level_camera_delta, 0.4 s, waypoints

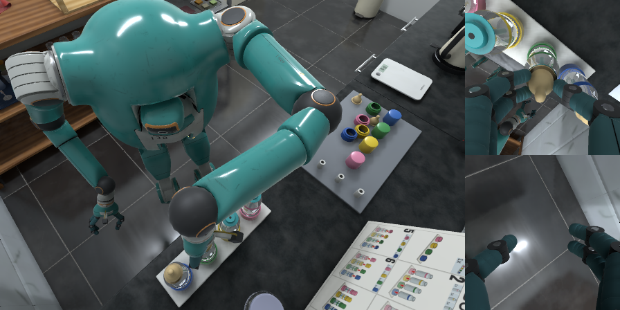R -505 1071 264, -20 86 -47, -91 -34 -25, 61, tips 0 -39 145, 12 39 146, -12 39 146. L -52 583 113, -2 100 1, -20 0 -98, 24, tips 0 20 145, 12 -21 146, -12 -20 146. Base. Camera 1536, 3 86 51, 100 -3 0

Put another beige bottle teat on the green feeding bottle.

R500500500500500500499t500500500i500500500m500500500 L500500500500500500497t500499500i500501500m500501500 B500500500
